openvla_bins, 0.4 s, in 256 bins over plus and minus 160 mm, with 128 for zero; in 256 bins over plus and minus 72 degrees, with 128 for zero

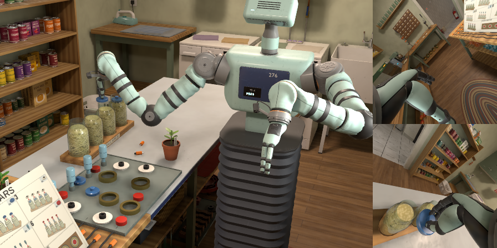R -376 -127 1951, -2 92 38, -35 -36 86, 11, tips 13 28 104, 18 51 105, 3 51 104. L 231 110 1247, -2 92 39, 34 -36 87, 81, tips 13 10 103, 18 -89 104, 3 -90 105. Base. Camera 901, 2 -92 -39

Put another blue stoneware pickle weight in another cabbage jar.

122 120 200 127 170 145 0 128 128 128 128 128 128 128 128 128 128 128 128 128 128 128 255 128 128 128 128 128 128 128 128 128 128 128 128
